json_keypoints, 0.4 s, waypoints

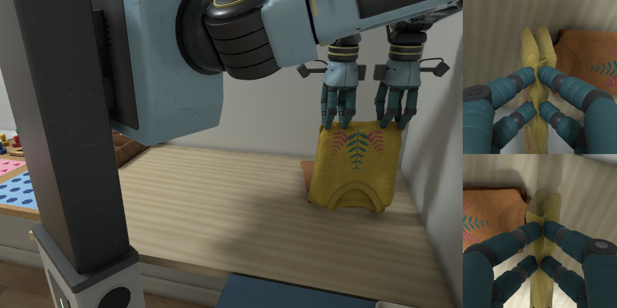R 493 -265 246, 3 4 -100, -72 -69 -5, 0, tips 19 -5 129, 19 9 133, -19 7 131, -19 -8 131. L 410 -176 246, 3 4 -100, 72 69 5, 0, tips 20 6 131, 19 -10 132, -19 -10 131, -19 6 131. Base. Camera -249 -544 465, 63 68 -38, 73 -69 -2
{"right": {"points": [489.1, -270.0, 365.7, 500.4, -258.5, 246.4, 486.0, -272.3, 245.3], "thumb": [18.9, -5.4, 129.4], "index": [18.6, 8.8, 132.6], "middle": [-18.6, 7.2, 130.7], "ring": [-18.6, -8.4, 131.4]}, "left": {"points": [405.5, -180.6, 365.7, 416.9, -169.5, 246.4, 402.4, -183.3, 245.4], "thumb": [19.9, 5.6, 131.2], "index": [18.6, -10.5, 132.2], "middle": [-18.6, -10.3, 131.0], "ring": [-18.6, 5.9, 131.2]}, "base": [0.0, 0.0, 0.000]}

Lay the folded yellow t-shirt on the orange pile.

{"right": {"points": [574.9, -188.4, 285.8, 602.2, -162.6, 171.3, 587.7, -176.3, 166.6], "thumb": [18.6, 22.2, 110.4], "index": [18.6, -36.0, 94.4], "middle": [-18.6, -32.7, 97.7], "ring": [-18.6, 32.8, 96.7]}, "left": {"points": [491.1, -99.0, 285.3, 518.1, -73.3, 170.8, 504.0, -86.7, 166.2], "thumb": [18.5, -25.1, 109.0], "index": [18.6, 34.5, 94.8], "middle": [-18.6, 30.9, 97.9], "ring": [-18.6, -35.5, 95.1]}, "base": [-0.3, 0.1, 0.000]}
